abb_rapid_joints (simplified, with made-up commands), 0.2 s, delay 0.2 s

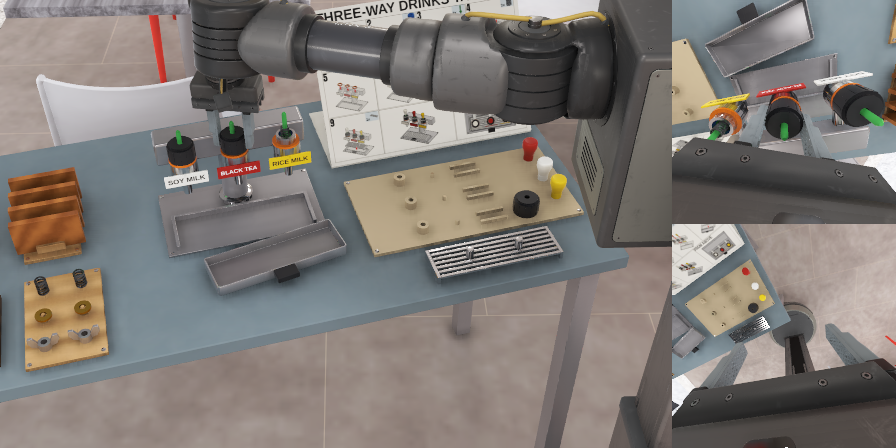R joints 145 -6 -133 103 -29 44 -158, 457 -7 447, 0 0 -100, 0 -100 0, 110. L joints 85 75 -98 71 -77 3 77, 420 669 190, 0 0 -100, 17 99 0, 44. Torso joints 863. Base. Camera -840 465 1131, 74 2 -67, 0 -100 -3
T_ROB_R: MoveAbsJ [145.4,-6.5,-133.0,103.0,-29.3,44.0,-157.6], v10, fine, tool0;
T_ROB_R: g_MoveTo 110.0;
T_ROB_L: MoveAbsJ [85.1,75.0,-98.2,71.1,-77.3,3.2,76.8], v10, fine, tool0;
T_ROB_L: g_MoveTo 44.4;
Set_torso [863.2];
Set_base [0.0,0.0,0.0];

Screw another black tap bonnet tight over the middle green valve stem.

T_ROB_R: MoveAbsJ [145.4,-6.5,-132.9,102.9,-29.3,44.1,-157.7], v10, fine, tool0;
T_ROB_L: MoveAbsJ [89.0,74.8,-104.0,71.6,-75.6,4.4,27.7], v150, fine, tool0;
T_ROB_L: g_MoveTo 34.6;
Set_base [0.1,0.0,0.0];
